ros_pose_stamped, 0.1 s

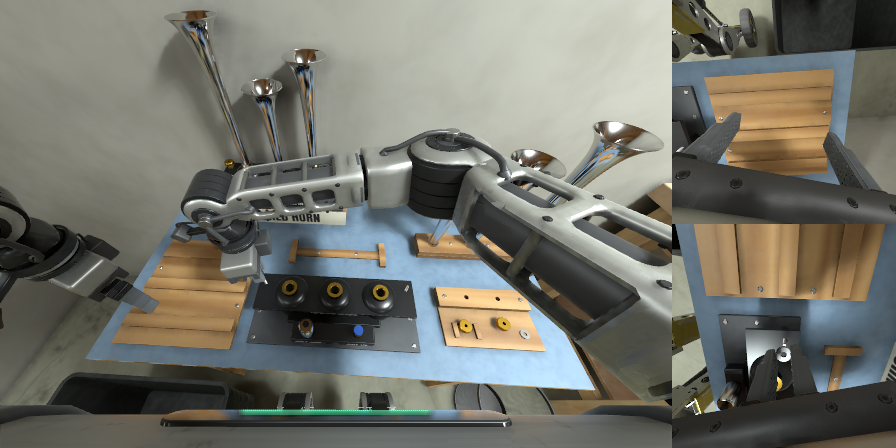R 324 157 99, 0 -1 -100, 98 21 0, 16. L 261 366 138, 0 0 -100, 34 94 0, 98. Base. Head 0 52. Camera 116 0 517, 62 0 -78, 0 -100 0
right_pose: {position: {x: 0.3237, y: 0.1574, z: 0.0986}, orientation: {x: 0.628, y: 0.778, z: -0.002, w: 0.003}}
right_gripper: {position: 0.0165}
left_pose: {position: {x: 0.2614, y: 0.3656, z: 0.1378}, orientation: {x: -0.171, y: -0.985, z: -0.001, w: 0.000}}
left_gripper: {position: 0.0985}
base: {forward: 0.0000, left: 0.0000, turn_left: 0.000}
head: {pan: 0.000, tilt: 0.900}

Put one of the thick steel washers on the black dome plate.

right_pose: {position: {x: 0.3243, y: 0.1567, z: 0.0936}, orientation: {x: 0.628, y: 0.778, z: -0.002, w: 0.003}}
right_gripper: {position: 0.0128}
